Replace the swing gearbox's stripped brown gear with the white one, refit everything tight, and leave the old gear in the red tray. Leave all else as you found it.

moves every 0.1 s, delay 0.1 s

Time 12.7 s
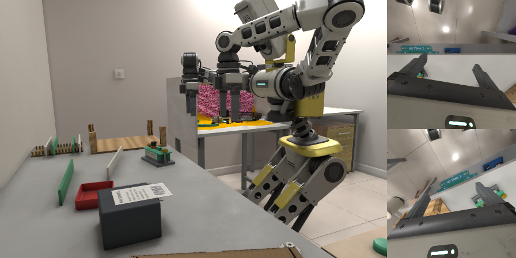C509 R496527529500600500516500401110e503485600 L525522453500600500516500401110e586452418

hold
B505500496
B518500485
B534499472
B546498463
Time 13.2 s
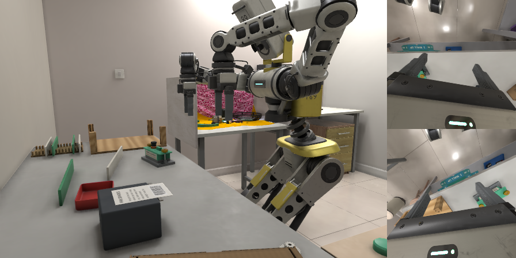C509 R491527531500600500513500401110e501485601 L518522454500600500513500401110e581452418

R499501501 L498501501 B551498460
B547499463
B535499472
B518500485
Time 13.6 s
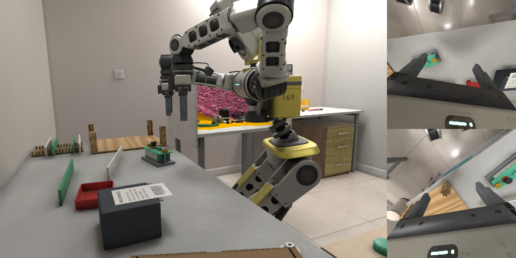C509 R470528542500600500501500400110e489485610 L488522462500600500502500400110e547452418

L503498499
R501499499
hold
hold
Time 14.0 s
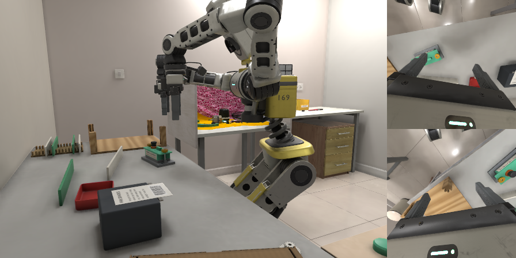C509 R468527543500600500500500400110e486485612 L485522462500600500500500400110e540452419

R500500500
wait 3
L500500499
L500499497500498500500
L500498494501497501500
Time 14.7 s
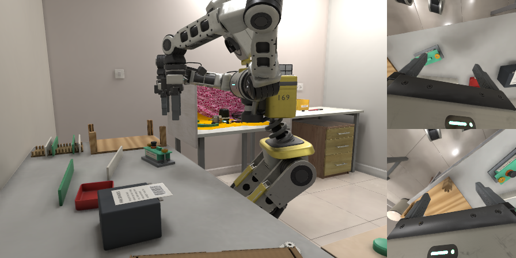C509 R468527543500600500500500400110e486485611 L485522462500600500500500400110e540453418

L500498492502495502500
L500498489502494502500e511504495
L501498487502493501500
L501497486503491501500
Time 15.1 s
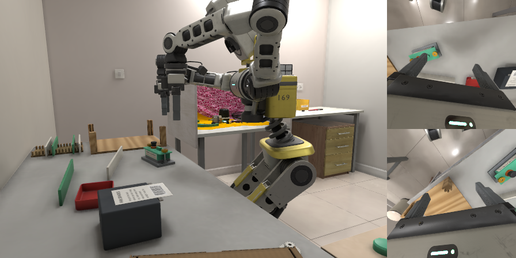C509 R468527543500600500500500400110e486485611 L485521459498600502507502400110e544454416

L501498484504490502500e515512490
L501499483504490502500e517514489
L502500484505489502500e517517489
L502502485507489501500e516519489
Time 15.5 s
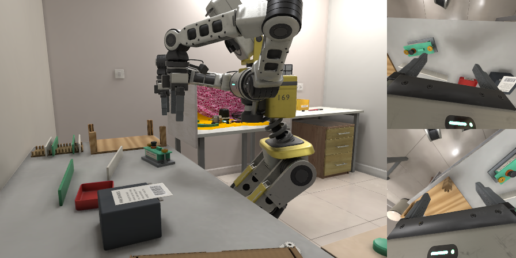C509 R468527543500600500500500400110e486485611 L485520452495600507521508403110e550460412

L503504486507490501500e515523488
L502506489508490501500e513526488
L501508493509490500500e510528489
L500509496509492499500e506530490
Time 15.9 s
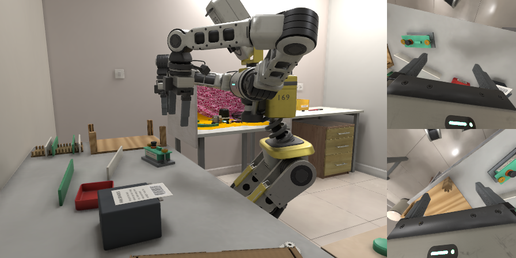C509 R468527543500600500500500400110e486485612 L486522446491598518536520409110e557470407

L499511499509493499500e502533491
L497511504509494499500e497531493
L496512509509497498500e493531494
L494512514508499498500e488532495
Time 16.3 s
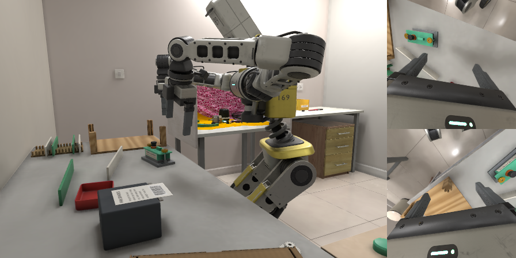C509 R468527543500600500500500400110e486485611 L486526446489595531546532417110e558483403

L492510518508500497500e482530498
L491509521507501497500e478527500
Re501499500 L491508523505503497500e475522502
L491505526503504497500e471517503
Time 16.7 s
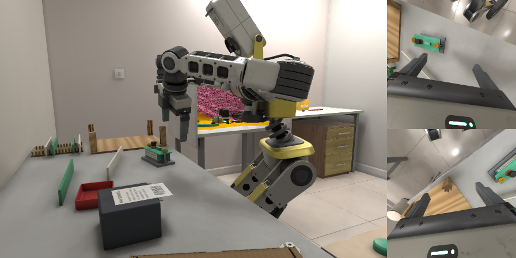C509 R468527543500600500500500400110e486485611 L482531453493591542548540422110e551496402

L489503528501505498500e467514506
L490502528499506498500e467508507
L492500526497507498500e468500508
L492498525495507499500e469497509
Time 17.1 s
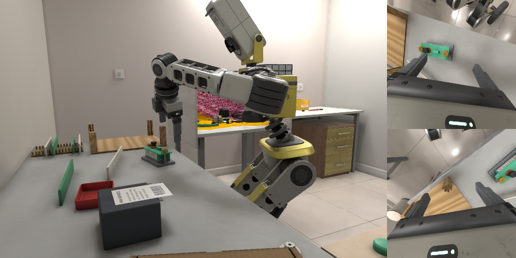C509 R468527543500600500500500400110e486485611 L478533465500590544543539419110e537502404

L493498523494506499500e468494512
L493497520493506500500e471490512
L493496517492505501500e473486512
Re500501500 L494496514491504501500e476484513
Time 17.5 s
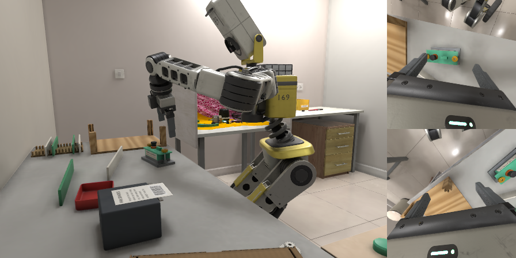C509 R468527543500600500500500400110e486485611 L475532475505594535536531412110e524500409

L495496512490504501500e479482513
L495495509490504502500e482480513
L495495506490503502500e485481512
L496495504491501502500e488482511
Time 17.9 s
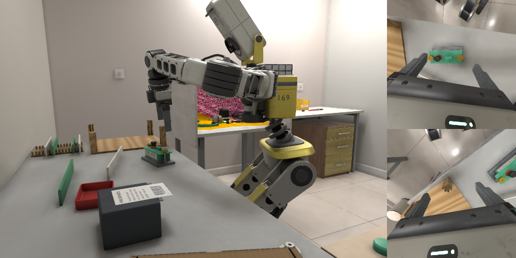C509 R468527543500600500500500400110e486486611 L473530480505598520529518406110e514492414

L496495503491501502500e490483510
L496495502492501502500e492485509
L497496501493500502500e494487508
L498497500495500502500e496490506
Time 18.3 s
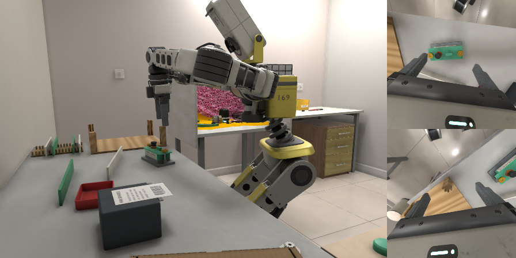C509 R468527543500600500500500400110e486485611 L471528482502600507527506404110e510484419

L498497500496501502500
hold
L499499500499500500500
hold
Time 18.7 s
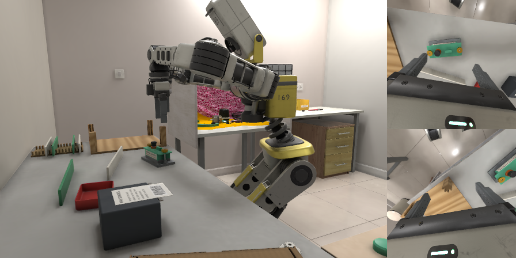C509 R468527543500600500500500400110e486485611 L470526482500600501527501404110e508481421

L500500500
hold
hold
R505500507 L496504506500491500460
R512499516 L491509513500480500460e490496511
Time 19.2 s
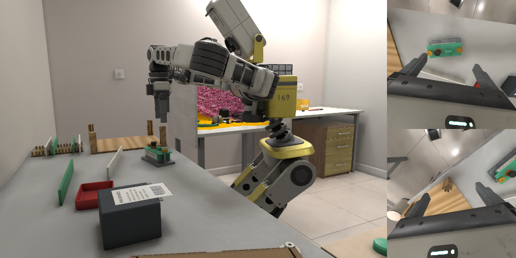C509 R468527543500600500500500400110e486485611 L470526482500600500528500404110e508481421

R519498526 L486514520500470500460
R524497533 L483517525500463500460
R526497536 L482519527500460500460
R527497537 L482518526500460500500
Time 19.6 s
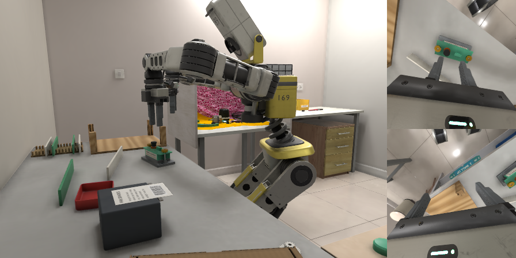C509 R477526555500600500500500400110e491486622 L463533491501600500569500428028e501481428

R526497537 L485515521500467501500
R525497535 L490511516500476501500
R521498528 L494505509500487500500
R515499520
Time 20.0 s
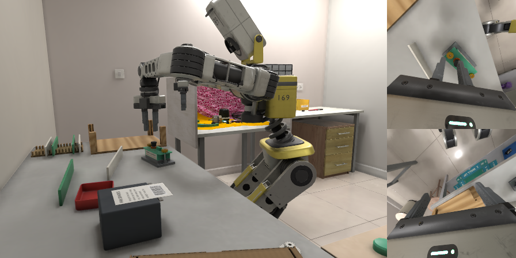C509 R488525571499600500500500400110e502487638 L458539500500600500593500464028e494482437

R507499510 L500500499500499500500
R502499503
R500500500 L500500500
hold
hold
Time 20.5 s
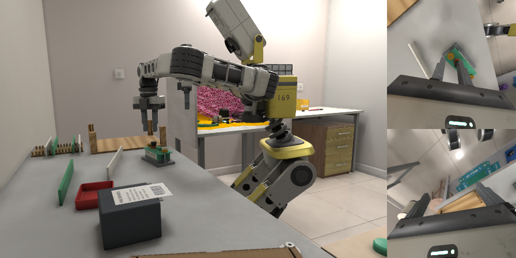C509 R491525574500600500500500400110e507488643 L457539500500600500594500466028e494482438

hold
L500508500
L500516499500501501500e500504498
L500523499e499507499
L500525500e498510500
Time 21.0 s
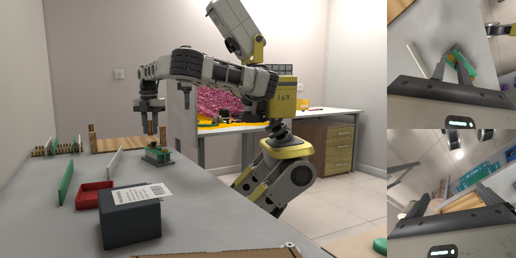C509 R491525574500600500500500400110e507488642 L457542500500600500594500466028e494483437

L500523500e498510500
L499517500
L500510500
hold
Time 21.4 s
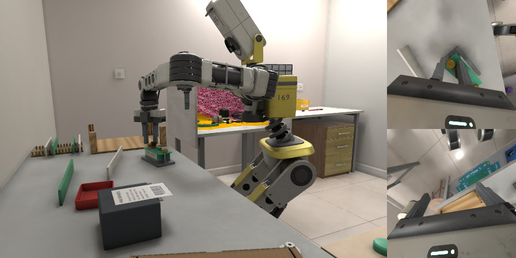C509 R491525574500600500500500400110e507488642 L457552499500600500594500465028e493487438

hold
L500500500500500500472
hold
hold
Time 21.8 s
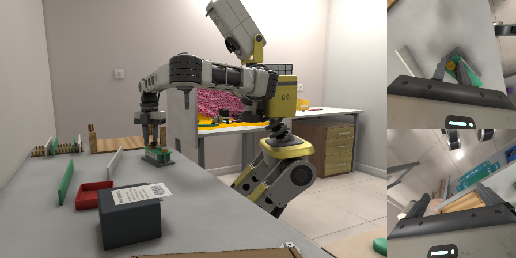C509 R491525574500600500500500400110e507488642 L457553500499600500594500465021e493487438

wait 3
L500503500
L500505500500498500500
L499506500500488500500
L499506500500476499500
L498506500501467500500
